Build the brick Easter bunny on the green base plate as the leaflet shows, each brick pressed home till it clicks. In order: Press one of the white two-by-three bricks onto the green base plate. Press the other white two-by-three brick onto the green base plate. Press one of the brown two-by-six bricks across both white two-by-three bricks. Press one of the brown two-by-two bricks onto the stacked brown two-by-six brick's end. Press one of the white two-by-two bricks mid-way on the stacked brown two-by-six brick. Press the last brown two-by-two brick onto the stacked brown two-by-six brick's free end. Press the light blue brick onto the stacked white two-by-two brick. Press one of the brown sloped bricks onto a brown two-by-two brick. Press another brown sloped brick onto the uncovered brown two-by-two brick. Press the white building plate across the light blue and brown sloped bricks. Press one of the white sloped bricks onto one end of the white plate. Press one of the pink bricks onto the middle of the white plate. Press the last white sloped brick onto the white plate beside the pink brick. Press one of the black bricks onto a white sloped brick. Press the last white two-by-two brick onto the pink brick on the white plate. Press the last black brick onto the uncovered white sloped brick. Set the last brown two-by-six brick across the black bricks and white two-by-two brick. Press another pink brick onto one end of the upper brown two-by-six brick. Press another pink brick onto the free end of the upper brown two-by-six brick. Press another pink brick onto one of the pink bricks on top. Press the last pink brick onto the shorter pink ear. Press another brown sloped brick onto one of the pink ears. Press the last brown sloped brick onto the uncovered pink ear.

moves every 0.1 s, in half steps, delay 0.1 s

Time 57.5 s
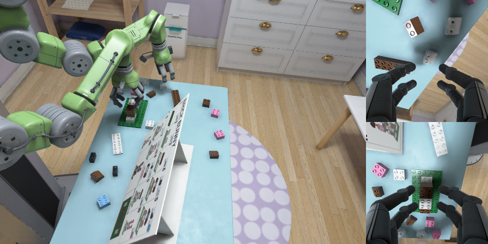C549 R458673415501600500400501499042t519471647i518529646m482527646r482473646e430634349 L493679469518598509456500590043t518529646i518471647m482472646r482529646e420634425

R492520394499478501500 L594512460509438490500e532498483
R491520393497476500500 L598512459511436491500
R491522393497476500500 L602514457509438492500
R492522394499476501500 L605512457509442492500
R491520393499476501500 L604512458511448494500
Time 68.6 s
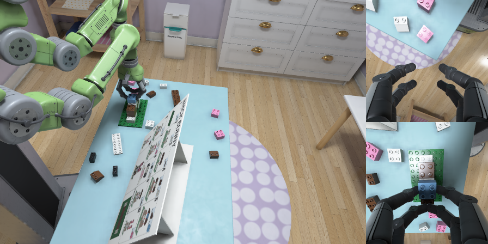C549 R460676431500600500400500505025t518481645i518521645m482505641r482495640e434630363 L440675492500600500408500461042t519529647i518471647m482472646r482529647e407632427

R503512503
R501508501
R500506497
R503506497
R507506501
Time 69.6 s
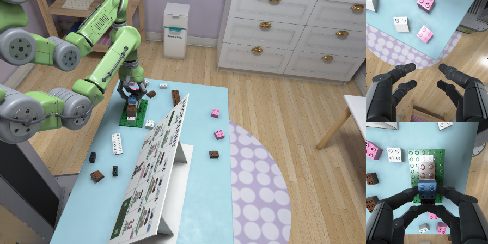C549 R460677432500600500400500504025t518481645i518522645m482505641r482495640e434630363 L440675492500600500408500461042t519529647i518471647m482472646r482529647e407632427

R501520499500500500500
Rm500472481r500528481
hold
Rt500525489i500463482m500478487r500522487
R503514500t500509497i500486496m500492496r500508496
R504510501499500499500t500499500i500500501m500500501r500500501 L507504498501502501500
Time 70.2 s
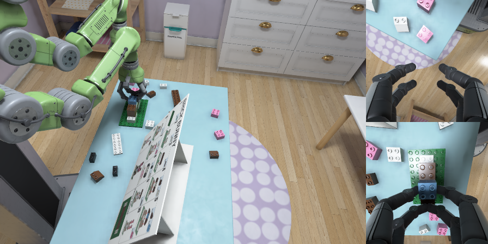C549 R460678432500600500400500505025t518481645i518522645m482505641r482495641e434630363 L440675492500600500408500461042t519529647i518471647m482472646r482529647e407632428

R504508501t500499500i500501500m500501500r500499500 L522506482501510501500
R503506500t500498500i500501500m500501500r500499500 L539508462499522501500
R503504500t500498500i500501499m500501499r500499499 L556510443499536501500
R503498500t500494500i500504500m500508501r500492501 L568512432500548500500
R503480500t500492500i500508500m500516503r500484503 L572512425500556500500
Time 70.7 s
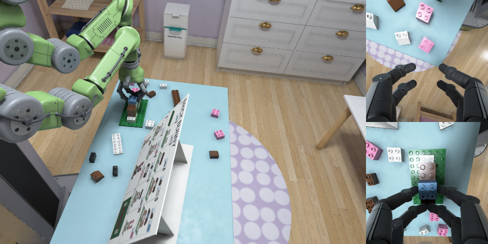C549 R460678432501600499400501505031t518478646i518525646m482508642r482493642e434630363 L447676485499600500403499475042t519529647i518471647m482472646r482529647e407632425

R501460493501500501500t500497501i500503501m500513504r500486504 L573514423499562499500
R494454465504506501500t500499501i500502501m500512504r500488504 L572514428499564499500
R487464433508512499500i500498500m500507502r500493502 L570514431499564499500
R481486403511518499500i500497500m500505501r500495501 L567512431499564499500
R478506389514524499500i500498500 L565510432499564499500
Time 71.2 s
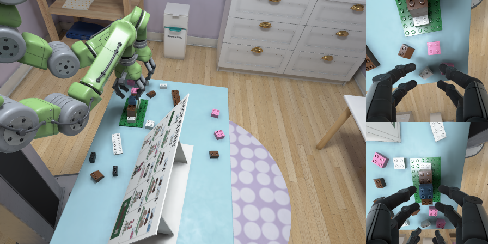C549 R458668422502600504401501510041t518473647i518529646m482525646r482475646e430635351 L467679464499600500407499536042t519529647i518471647m482472646r482529647e410632420

R478520387514528499500m500502500 L565512432499564499500
R479524388515530498500 L567514434499564499500
R479524388515530498500 L568514435500564500500
R476524385515532495500 L570514431500564500500
R477524384514532494500 L572514428499564499500
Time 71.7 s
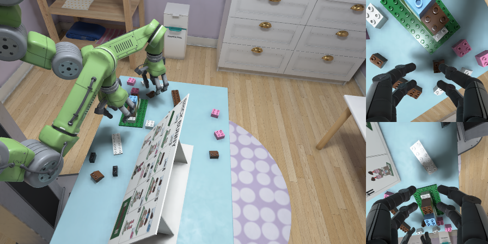C549 R452670396506598517405500532039t518473647i518528646m482527646r482474646e420645326 L482681448499600500437499578042t519529647i518471647m482472646r482529647e416632419

R477524384515530492500 L573514423499562499500
R478524387515528492500 L574514426499556499500
R478522387514528494500 L570514431499548499500
R481524392511524494500 L555516447499534499500e513488485
R486528405508520494500 L539518465500522500500
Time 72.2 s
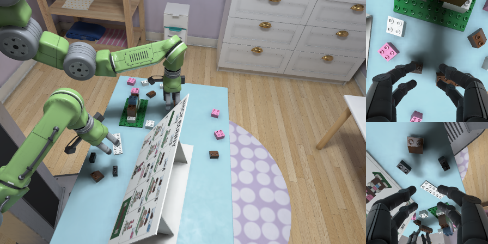C549 R445676363520594528419500558039t518473647i518528646m482527646r482473646e391641285 L501683427499600500489500599042t519529647i518471647m482472646r482529647e431629416

R492536437505514494500 L522514485
R498540469 L510508495499504499500
R504530490
R505514497
L506506502
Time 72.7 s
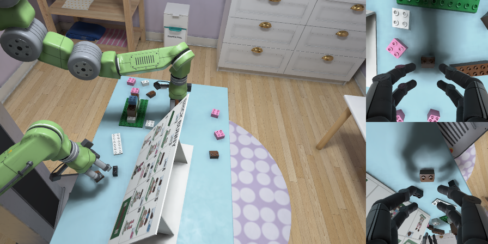C549 R443683352526592530424500565039t518473647i518528646m482527646r482473646e380634277 L504685423499600500497500600042t519529647i518471647m482472646r482529647e432628416

hold
L504508501500498500500
L506524502500496500500
R507504498 L507540504500496500500
L506544502
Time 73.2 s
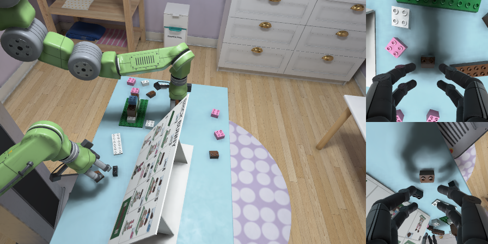C549 R442683352526592530424500565039t518473647i518528646m482527646r482473646e380634277 L504687424500600500495500600042t519529647i518471647m482472646r482529647e433629416

L504540501t500497500i500503500m500502500r500497500
L504528501t500492500i500509500m500508500r500491500
L504516501t500493500i500506500m500505500r500495500
Lt500491498i500514496m500514497r500486496
Lt499500500i500501500m500501500r500498500
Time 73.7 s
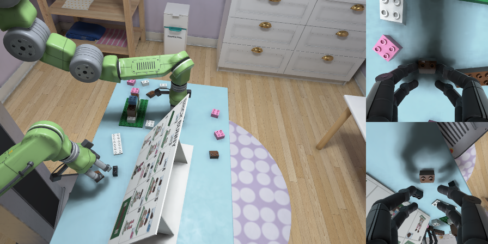C549 R443683352526592530424500565039t518473647i518528646m482527646r482473646e380634277 L505693424500600500494500600030t519523647i518477647m482477646r482523647e433631416

Lm500503501r500496500
L504504501t500494498i500507498m500504499r500496499
L500486500500502500500t500480492i500527488m500525489r500476489
L496466499500508500500t500469484i500543475m500539476r500461476
L480450496500528500500t500466482i500546471m500537475r500463475
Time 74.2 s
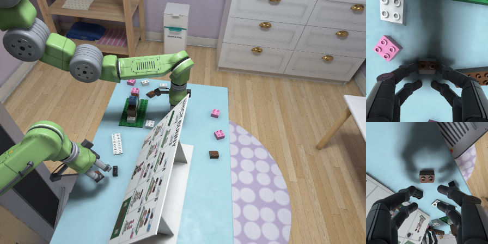C549 R443683352526592530424500565039t518473647i518528646m482527646r482473646e380634277 L504692424500600500495500600027t518521646i518479646m482488644r482512644e432631416

L464446492500548500500t500466482i500547470m500530480r500470479
L455448490500558500500r500471480
L454454489500562503500
L455460490500564503500
L458464490500564503500
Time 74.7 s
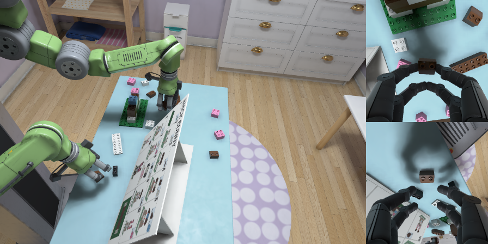C549 R442683352526592530424500565039t518473647i518528646m482527646r482473646e380634277 L494677422501600500534500594025t518520645i518479646m482495641r482505640e423627414

L455470490500564503500
L454474489500564503500
L451480489500564503500
L447486488499562501500e419494492
Re509482463 L443494486499562501500e416506492
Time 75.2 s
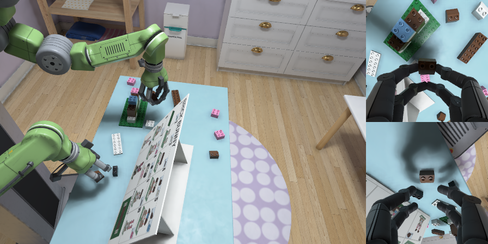C549 R443683352526592530424500565039t518473647i518528646m482527646r482473646e380634277 L481668419500600500580500560025t518520645i518479646m482495641r482505641e410621413

L440502487500562503500e410506493
L435508485500562503500e403500494
L433518486500558503500e401502495
Re510486461 L448520489499542501500e412504497
Re510480461 L468524493499524501500e432506498
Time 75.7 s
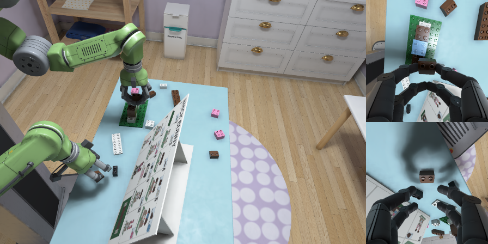C549 R443683352526592530424500565039t518473647i518528646m482527646r482473646e380635277 L464668415500600500600500508025t518520645i518479646m482495641r482505641e394623412

L487518497500512500500e453502499
L499510499500504503500e463498499
hold
hold
L507524501500498500500t501467483i499547470
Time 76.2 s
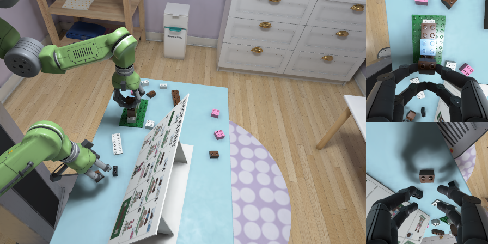C549 R443683352526592530424500565039t518473647i518528646m482527646r482473646e380635277 L459670414500600500600500496025t518520645i518479646m482495641r482505641e389625411

L507538501501496501500i499547470
L506536505i499547470
L505522507i499547470
L503514505i499547470
L503512500i499547470
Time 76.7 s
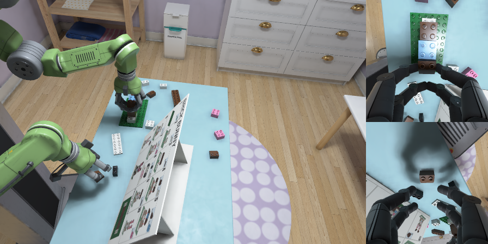C549 R443683352526592530424500565039t518473647i518528646m482527646r482473646e380635277 L460676414499600501600501498025t519520645i518479646m482495641r482505641e389628411

L506508500i499547470
L506506502i499547470
L503506503i499547470
L500506503i499547470
L500506500
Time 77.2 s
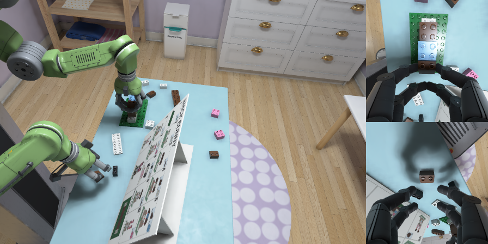C549 R442683352526592530424500565039t518473647i518528646m482527646r482473646e380635277 L460677415499600501600501498025t519520645i518479645m482495641r482505641e389628411

L503508497
L504518498
L504528501
hold
L501520501
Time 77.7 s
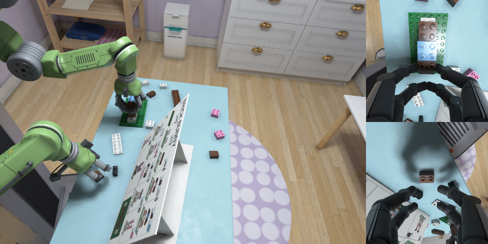C549 R442683352526592530424501565039t518473647i518528646m482527646r482473646e380635277 L460678415499600501600501498024t519519645i518479645m482495641r482505641e389629411

hold
hold
R510520498 L503514500t499475488i500538481m500523486r500477486
R508536497 L503510500t500491497i500515496m500508496r500491496
R507542498 L506508500t500501500i500500501m500500501r500500501
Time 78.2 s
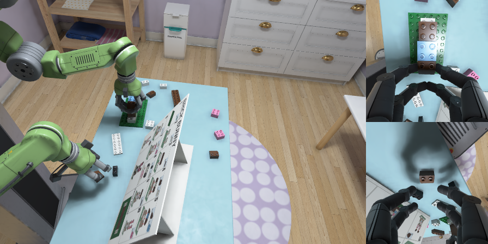C549 R443685352526592530424501565039t518473647i518528646m482527646r482473646e380635277 L460678415499600502600501498025t519519645i518479645m482495641r482505641e389629411

R505536497t500503500i500498500m500498500r500502500e508474461 L504506498i500499500m500499500r500501500
R507524495t500508500i500492500m500492500r500507500e506474463 L503506500t500502500i500499500m500499500r500501500
R505512497500498500500t500503499i500496499m500496499r500504499e508478464 L504500501t500502500i500499499m500499499r500501499
R505508497t500514495i500479493m500480493r500520493e509482463 L504482501t500506500i500496500m500492501r500508501
Rt500501500i500501500m500498500r500502500e509482463 L506458502501500499500t500508501i500493500m500484503r500516503
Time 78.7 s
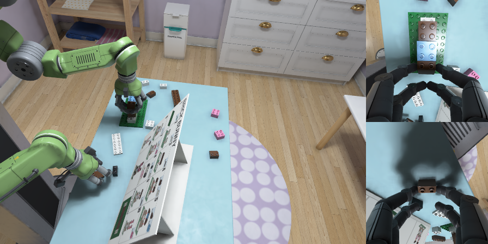C549 R443692352525592530423500564030t518478647i518523646m482522646r482478646e379634277 L460678414499600501600501498031t519522645i518475646m482493642r482507642e389628411

Rt500498501i500502501m500499502r500501502 L515434510501496499500i500495500m500483504r500517504
R507498498t500505499i500492498m500499501r500501501e509486463 L527422524500490500500t499502501i500498500m500486503r500514503e507468498
R509482502t500519492i500471488m500477489r500523489e511488464 L546424541499482501500m500492502r500509502e533474499
R511462515499498501500t500531484i500457475m500461475r500539475 L564438554499478501500m500495501
R515454546499492501500t500533482i500455472m500464475r500536475 L576454568500476500500m500497501
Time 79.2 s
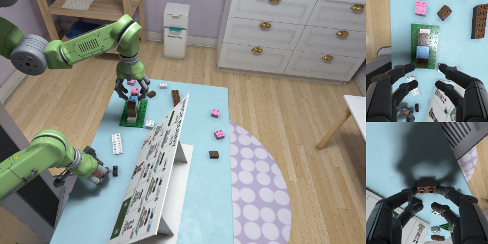C549 R443690352526592530423500564027t518478646i518521646m482511643r482489643e380634277 L465660419500600501600500505043t518529646i518470646m482474646r482526646e397622412

R522458578499486501500t500535481i500454471m500470479r500530479 L575468578500474500500
R523462598499480501500t500534482m500470480r500529480 L562488590500472500500e545492521
R523464606501476501500 L543510599500470500500
R525466608501474501500 L513534600501470499500
R525468608500474500500 L483552595501472499500
